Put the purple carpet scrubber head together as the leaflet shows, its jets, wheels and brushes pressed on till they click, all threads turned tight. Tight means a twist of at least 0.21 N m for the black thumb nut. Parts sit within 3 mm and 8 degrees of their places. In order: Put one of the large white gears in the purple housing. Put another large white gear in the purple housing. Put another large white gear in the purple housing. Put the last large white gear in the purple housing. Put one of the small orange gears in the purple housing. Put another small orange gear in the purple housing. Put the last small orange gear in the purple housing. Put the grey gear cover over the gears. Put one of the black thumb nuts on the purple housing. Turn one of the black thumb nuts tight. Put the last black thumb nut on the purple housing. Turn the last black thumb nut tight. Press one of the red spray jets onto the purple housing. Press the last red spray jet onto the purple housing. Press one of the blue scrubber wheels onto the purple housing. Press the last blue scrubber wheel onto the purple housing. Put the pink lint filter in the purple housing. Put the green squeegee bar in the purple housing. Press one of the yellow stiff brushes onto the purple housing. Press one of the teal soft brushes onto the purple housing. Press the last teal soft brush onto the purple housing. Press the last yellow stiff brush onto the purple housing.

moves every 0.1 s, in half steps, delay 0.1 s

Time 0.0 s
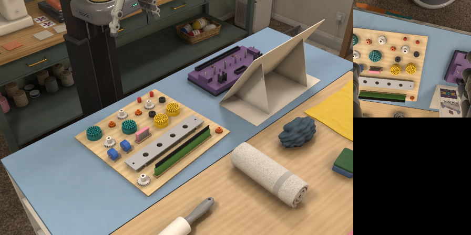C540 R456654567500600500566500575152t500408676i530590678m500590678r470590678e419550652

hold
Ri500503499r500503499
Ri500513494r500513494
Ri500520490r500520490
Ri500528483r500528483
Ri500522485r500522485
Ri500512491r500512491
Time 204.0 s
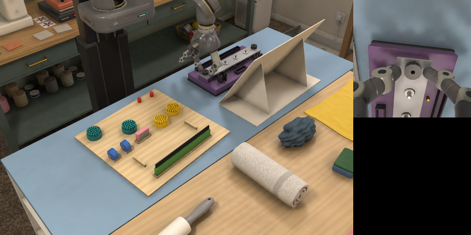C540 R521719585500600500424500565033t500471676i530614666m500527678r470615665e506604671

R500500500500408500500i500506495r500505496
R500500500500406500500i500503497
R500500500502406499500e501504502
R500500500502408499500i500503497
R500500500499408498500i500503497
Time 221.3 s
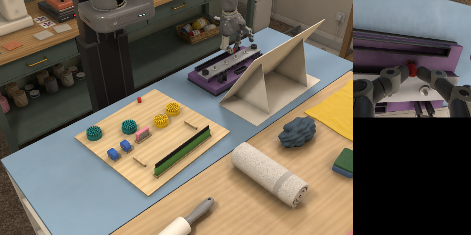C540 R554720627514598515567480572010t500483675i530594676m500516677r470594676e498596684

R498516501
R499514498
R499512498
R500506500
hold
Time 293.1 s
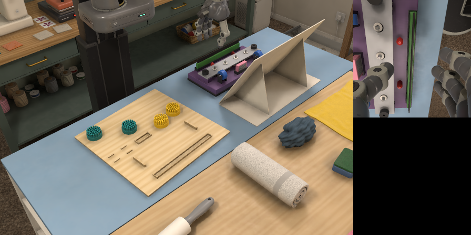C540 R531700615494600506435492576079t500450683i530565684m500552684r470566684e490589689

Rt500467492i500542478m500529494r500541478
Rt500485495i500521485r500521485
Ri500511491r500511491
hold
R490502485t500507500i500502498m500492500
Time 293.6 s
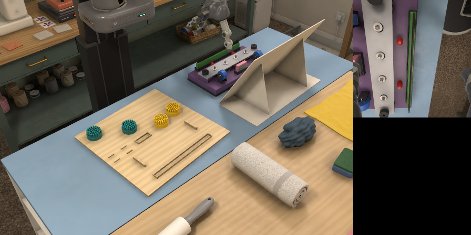C540 R531700615494600506435492576152t500408676i530624658m500590678r470623658e490589689

R475506459t500512500m500488500
R462510434m500489499
R451514417t500509499m500490499
R445516412t500507499m500489499e534514441
R444518410t500507499m500488500e535518438
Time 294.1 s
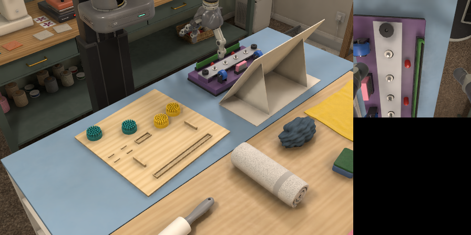C540 R522702600494600506435491576130t500421676i530624657m500574678r470625657e494590681

R446516409499502498500t500507499m500487500e531516433
R446516409t500507500m500487501e528516428
R443516408t500508500m500487500e526518425
R446516409498502501500t500508500m500488500
R446516409t500509500m500489500
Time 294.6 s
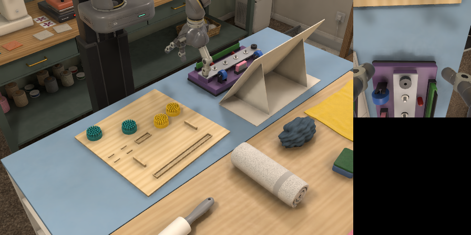C540 R507707574495600507436492576100t500431676i530624657m500555678r470625657e503595661

R444516410t500509500m500495500
R444516410t500510500m500496500
R446516409497502499500t500510500e505528414
R450520416t500510500m500498500e502530421
R458526432t500510500e500528432
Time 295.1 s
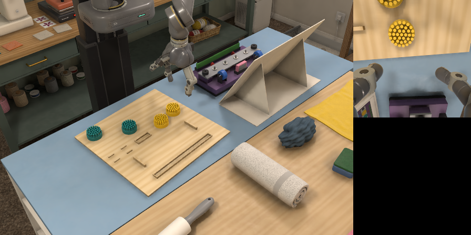C540 R492712549495600507437492577079t500444676i530624657m500547678r470625657e507601636

R473532456t500501500i500499501m500493499r500499501e501526452
R488534481t500502500i500501500m500499500r500499500e505526474
R498528497t500503500i500500501m500496500r500499501e506516494
Ri500500499m500503501r500501499e503506501
R498502501499500498500i500499500
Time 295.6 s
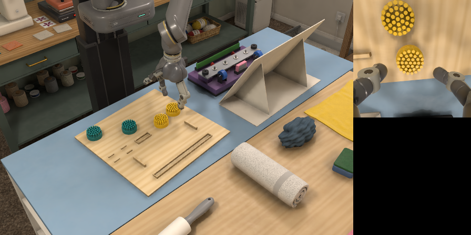C540 R487720541495600506437492577070t500450676i530625657m500543678r470624658e507608624

Ri500501499m500503500
hold
R501510502
R501528502
R500538500
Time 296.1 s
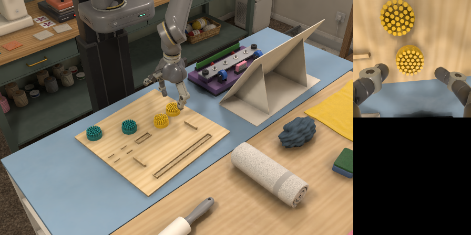C540 R487722541496600506437493577070t500452676i530625657m500546678r470625657e507608624

R502538499
R500534500
R501526502
R500516500e507514503
hold
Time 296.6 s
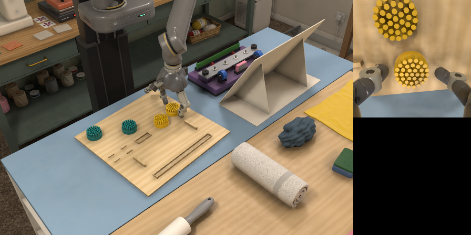C540 R488731541495600506437493577070t500452676i530625657m500546678r470625657e509613621

hold
hold
Rt500505500m500495500
hold
Rt500505500m500495500
Rt500505500m500495500
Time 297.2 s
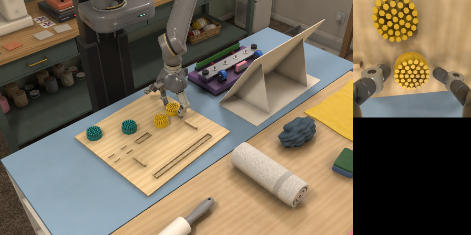C540 R487731541495600506437493577063t500456676i530625657m500542678r470625657e510615621

Rt500505500m500495500
Rt500505500m500495500
Rt500505500m500495500
Rt500505500m500495500
Rt500503499i500499501m500495499r500499501
Rt500509498i500495505m500485496r500494505
Rt500515496i500493506m500476493r500493506
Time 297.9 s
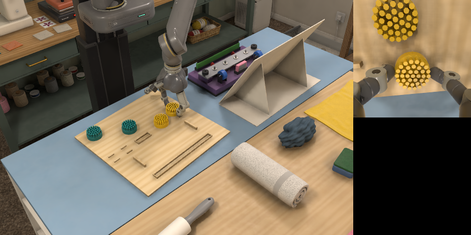C540 R487731541495600506437493577052t500461676i530625657m500537679r470625657e510614621

Rt500517495i500493506m500475492r500492506
Rt500518496i500492506m500474493r500492506
Rt500517496i500492506r500492506
Ri500492506r500492505
Ri500492505m500474492r500492505
